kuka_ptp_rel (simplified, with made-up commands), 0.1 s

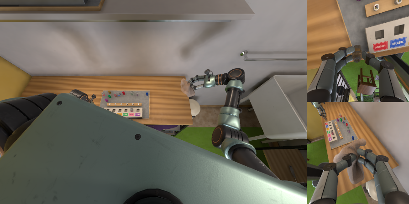R joints 32 0 67 52 -95 7, 581 -50 290, 0 79 -62, 100 0 0, 0, tips 0 -12 144, 12 6 146, -12 6 147. L joints -42 61 92 57 -50 99, 214 544 87, -2 4 -100, 8 -100 -4, 15, tips 0 15 145, 12 -15 146, -12 -17 147. Torso joints 923. Base. Head 22 64. Camera 108 24 865, 40 16 -90, 37 -93 0

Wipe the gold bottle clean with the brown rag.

R: PTP_REL {A1 -0.01, A2 -0.01, A3 0.09, A4 -0.01, A5 -0.04, A6 0.06}
R: GRIP(0.6)
L: PTP_REL {A1 -2.32, A2 4.73, A3 3.16, A4 1.59, A5 0.91, A6 5.33}
L: GRIP(0.0)
